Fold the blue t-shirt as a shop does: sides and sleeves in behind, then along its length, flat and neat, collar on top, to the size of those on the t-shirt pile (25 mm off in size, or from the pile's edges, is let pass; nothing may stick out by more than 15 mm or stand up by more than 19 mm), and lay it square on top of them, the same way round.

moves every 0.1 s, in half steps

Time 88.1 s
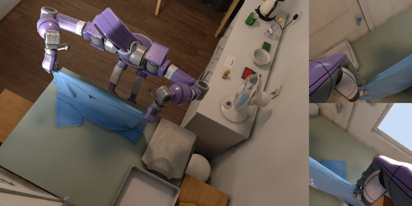C565 R414836439512599510459514410000t516531623i521546624m503545624r487547622e396816520 L550836375500599516542485590001t515470624i521454624m502454625r487453622e624816415

R487530472504500501500e493504480 L485532471e488502482
R485532469e493504480 L485532469501500498500e490502483
R485530469502500501500e493506480 L487530472501500498500e488502482
R487532472504500501500e494508476 L487532472503500497500e485506478
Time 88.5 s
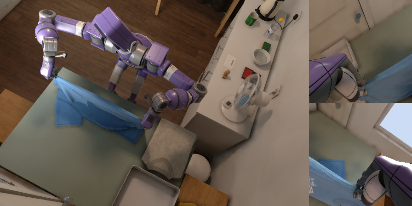C565 R412842432512598513459517411000t516531623i521546624m503545624r487547622e394818515 L547842369502598518541483589001t515470624i521454624m502454625r487453622e621816411

R487530472504500501500 L485532471e485504479
R487530470 L485532471501500496500
R487530470502500499500 L487530472501500496500
R485532471504500499500 L485532471
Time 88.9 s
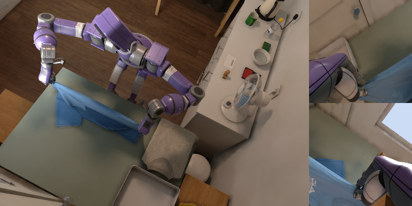C565 R409849426512598515459519411000t516531623i521546624m503545624r487547622e393820510 L544849363504598520541480589001t515470624i521454624m502454625r487453622e617818407

R485530471 L485530471502500499500
R487532470504498501500 L485532471503500497500
R487530472 L487530472
R487530470502500501500 L485530471501500498500
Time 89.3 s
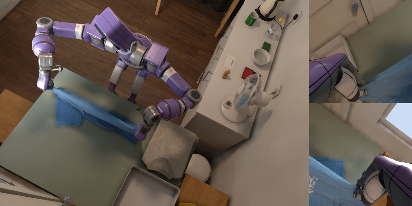C565 R406855420512598518459522411000t516531623i521546624m503545624r487547622e393822504 L541856357506597522541478589001t515470624i521454624m502454625r487453622e613820402

R485530471504500501500 L485530471501500498500
R485532469 L485532469503500497500
R487530472502500501500 L487530472
R492520483502500501500 L492520483
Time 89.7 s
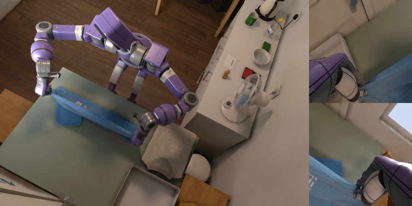C565 R403862414512597520459523412000t516531623i521546624m503545624r487547622e393825498 L538862351508597523540476588001t515470624i521454624m502454625r487453622e608822398

R497506495
hold
L500498500
hold
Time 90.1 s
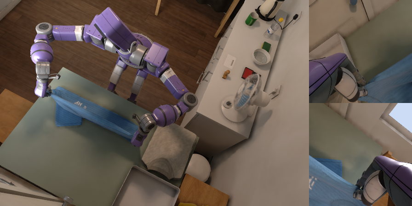C565 R403862413511597521459524412000t516531623i521546624m503545624r487547622e393825497 L537863350508597523540476588001t515470624i521454624m502454625r487453622e608822398

hold
R500500500
hold
hold
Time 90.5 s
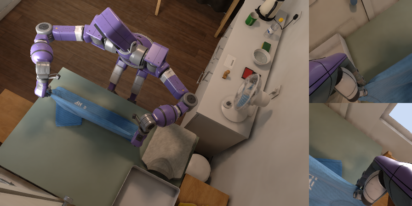C565 R403862413511597521459524412000t516531623i521546624m503545624r487547622e393825497 L537863350508597523540476588001t515470624i521454624m502454625r487453622e608822398

hold
hold
hold
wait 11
R494510490 L496510491501502498500
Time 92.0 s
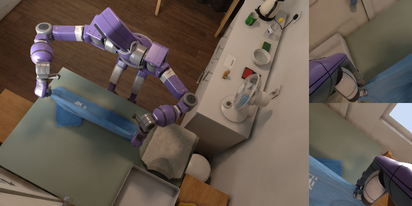C565 R403863413511597521459524412000t516531623i521546624m503545624r487547622e393825497 L537863350508597523540476588001t515470624i521454624m502454625r487453622e608822398

R491522479502500499500 L490522481502502499500
R488528474 L486528476502500499500
R488526474 L486528474502500499500
R488526476502500501500 L488526476
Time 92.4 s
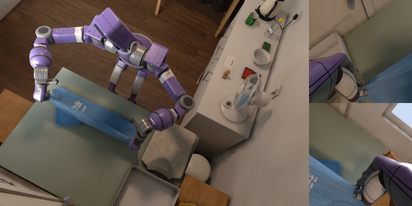C565 R400868408512597522459525412000t516531623i521546624m503545624r487547622e393827493 L535868345509596525541474588001t515470624i521454624m502454625r487453622e604824395

R488526476 L490526477501500498500
R488526474502500499500 L488526476501500498500
R488526474 L488526476502500499500
R488526474502500501500 L488526476
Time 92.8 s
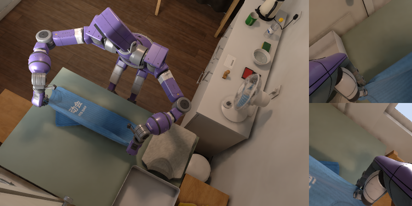C565 R398874403513596524460527413000t516531623i521546624m503545624r487547622e394830487 L532874340510596526540472587001t515470624i521454624m502454625r487453622e599827392

R488526476502500501500 L488526476502500499500
R488526476502500501500 L488526474e476504488
R488526474502500501500 L488526476501500498500
R488526474502500501500 L488526476501500498500
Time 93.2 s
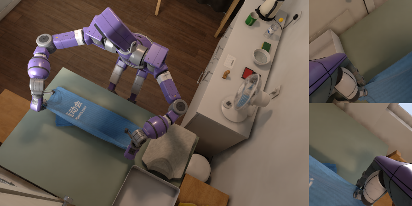C565 R395879397513596526460529413000t516531623i521546624m503545624r487547622e395832482 L530879335511596527540471587001t515470624i521454624m502454625r487453622e594828389

R488528474502500499500 L488528476
R488528474502500499500 L486528474502500499500
R488526476 L488526476
R488524476502500501500 L488526476
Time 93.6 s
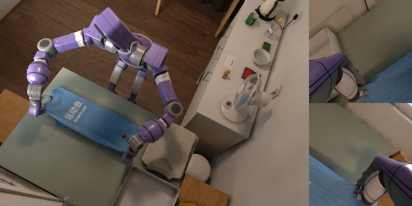C565 R393885392513595527460530414000t516531623i521546624m503545624r487547622e397834476 L527885330512595529540469586001t515470624i521454624m502454625r487453622e588830387

R488526474 L488526476501500498500
R488526474502498501500 L488526476502500499500
R488526474 L488526476502500499500
R490524477502500501500 L488524476
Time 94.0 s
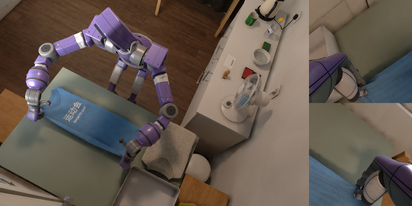C565 R391890387513595529461532414000t516531623i521546624m503545624r487547622e400836469 L524891325513594530540467586001t515470624i521454624m502454625r487453622e581833385

R490524477 L487524478
R489522479502500501500 L489524479501500498500
R489522479 L489524479
R490524477501500498500 L490524477
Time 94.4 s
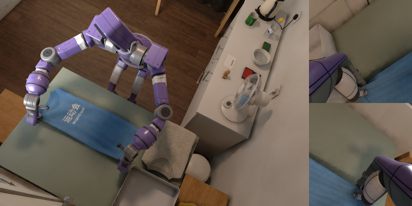C565 R389894383513594530461533414000t516531623i521546624m503545624r487547622e404838463 L522895321514594531539466585001t515470624i521454624m502454625r487453622e573835383

R489522479 L491522479500500500500
R493514486500500500500 L493512486
L497504495
hold
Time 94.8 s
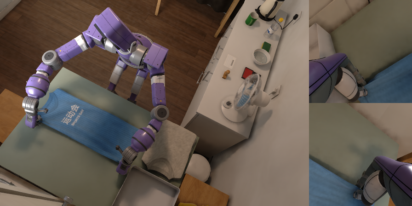C565 R387898380514594531461534414000t516531623i521546624m503545624r487547622e407838458 L521898318514594531539466585001t515470624i521454624m502454625r487453622e568836383

hold
hold
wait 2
R503502497 L498500499
R505504495t503531488 L496502499t504465485
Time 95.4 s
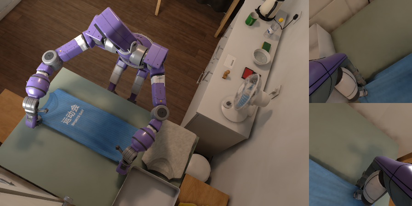C565 R388898379514594530461533414000t516531623i521546624m503545624r487547622e407838458 L521898318514594531539466585001t515470624i521454624m502454625r487453622e569836383

R505502495t502525491i499488494m502497497r500503500 Lt503471490i499512494m502505496r500497500
Rt500514498i500502500m501506500r500508500 L499500498t501484497i500495501m502495499r500492500
Rt499505501i501511502m501512501r501506499 L500498500t500494500i501489501m501488501r500489500
Rt499503501i503514502m500512501r500508500 L500498500t500497500i502488501m501489500r500490500
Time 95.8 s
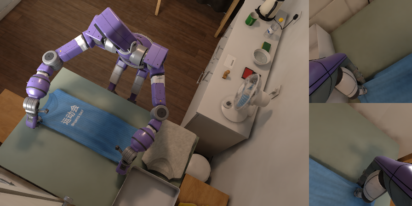C565 R388898379514594530461534414004t516535624i521554626m504554625r488554621e407838458 L520898318514594531539466585005t515465625i521446625m504445626r487445622e568836383

Ri502509499m500509500r500506500 Lt500499500i501491500m501492500
Ri501504499m500504500
Ri500499499m500501500 Li500499500m500499500
Rt500497500i499501500m500501500r500503500 Lt500503500i500499500m499499500r500497500
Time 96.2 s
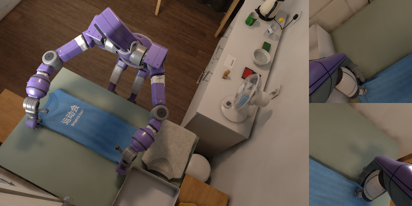C565 R388898379514594530461534414010t515535625i522560625m504560625r487559622e407838458 L521898317514594531539466585010t515465625i521439626m504440625r487441622e568836383

Rt500495500i499503500m500503500r500505500 Lt500505500i500498500m499497500r500496500
R500498500r500504500 L500498500r500496500
Ri500502500 Lm500498500
Rt500498500i500502500m500502500r500502500 Lt500502500i500498500m500498500r500498500
Rt501495500i500504500m500505500r500505500 Lt500504500i500496500m500496500r500495500
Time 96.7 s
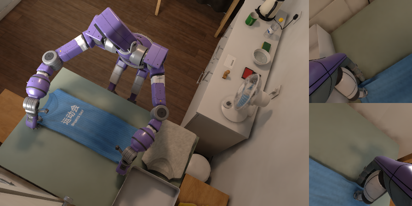C565 R388898379514594530461534414018t514531625i521563625m504563625r487564622e407838458 L521898317514594531539466585018t515470625i521437626m504437625r487436622e568836383

R498500499m500504500 Lt500504500
Rr500503500
R501498498t500499500
hold
